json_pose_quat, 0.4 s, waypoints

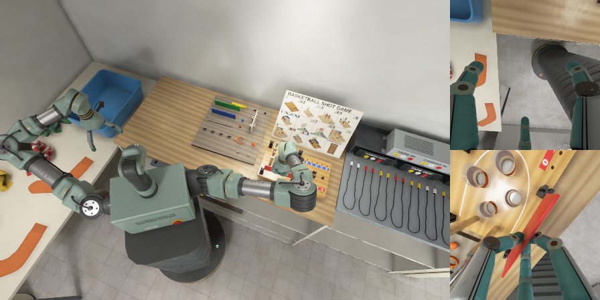R 101 -598 119, 1 -4 -100, -81 59 -3, 1, tips 0 -10 146, 6 5 146, -6 5 145. L 399 212 329, 0 0 -100, 0 -100 0, 142, tips 0 82 147, 71 -41 147, -71 -41 147. Base. Camera -330 -201 1277, 47 -11 -87, -24 -97 0
{"right": {"position": [0.101, -0.598, 0.119], "rotation": [0.005, 0.454, -0.891, 0.021], "gripper": 0.001, "thumb": [0.000, -0.010, 0.146], "index": [0.006, 0.005, 0.146], "middle": [-0.006, 0.005, 0.145]}, "left": {"position": [0.399, 0.212, 0.329], "rotation": [0.000, -1.000, 0.000, 0.001], "gripper": 0.142, "thumb": [0.000, 0.082, 0.147], "index": [0.071, -0.041, 0.147], "middle": [-0.071, -0.041, 0.147]}, "base": [0.000, 0.000, 0.000]}

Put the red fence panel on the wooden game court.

{"right": {"position": [0.102, -0.595, 0.112], "rotation": [0.003, 0.453, -0.891, 0.020], "gripper": 0.000, "thumb": [0.001, 0.001, 0.140], "index": [-0.005, -0.004, 0.139], "middle": [0.005, -0.003, 0.138]}}
